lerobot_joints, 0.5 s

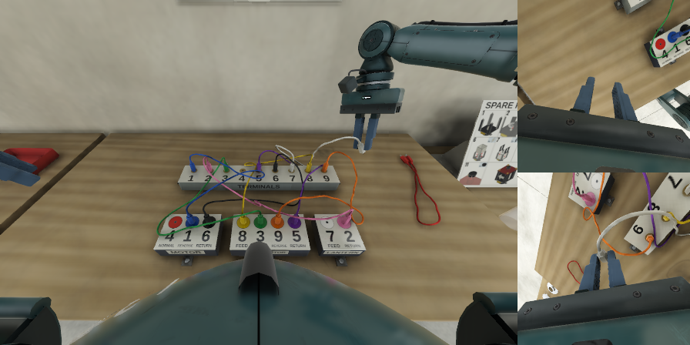R joints 114 38 -114 78 122 -108 -95, 457 -256 176, -41 -6 -91, 67 66 -34, 14. L joints 108 100 -80 118 108 -98 -20, 326 420 209, 25 -22 -94, -67 -74 0, 30. Torso joints 353. Base. Head 0 46. Camera 110 0 432, 70 0 -72, 0 -100 0
{"right_j1.pos": 114.4, "right_j2.pos": 37.7, "right_j3.pos": -113.6, "right_j4.pos": 77.7, "right_j5.pos": 122.0, "right_j6.pos": -107.9, "right_j7.pos": -95.1, "right_grip.pos": 12, "left_j1.pos": 108.5, "left_j2.pos": 100.1, "left_j3.pos": -80.2, "left_j4.pos": 117.7, "left_j5.pos": 107.9, "left_j6.pos": -98.1, "left_j7.pos": -20.1, "left_grip.pos": 27, "t1.pos": 353.0, "forward.pos": 0.0, "left.pos": 0.0, "turn_left.pos": 0.0, "pan.pos": 0.0, "tilt.pos": 45.7}

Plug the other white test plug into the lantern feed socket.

{"right_j1.pos": 109.1, "right_j2.pos": 46.4, "right_j3.pos": -107.4, "right_j4.pos": 93.0, "right_j5.pos": 134.3, "right_j6.pos": -101.4, "right_j7.pos": -95.4, "right_grip.pos": 0, "left_j1.pos": 108.5, "left_j2.pos": 100.0, "left_j3.pos": -80.2, "left_j4.pos": 117.7, "left_j5.pos": 107.9, "left_j6.pos": -98.1, "left_j7.pos": -20.1, "left_grip.pos": 27, "t1.pos": 353.0, "forward.pos": -0.2, "left.pos": 0.0, "turn_left.pos": 0.0, "pan.pos": 0.1, "tilt.pos": 45.7}
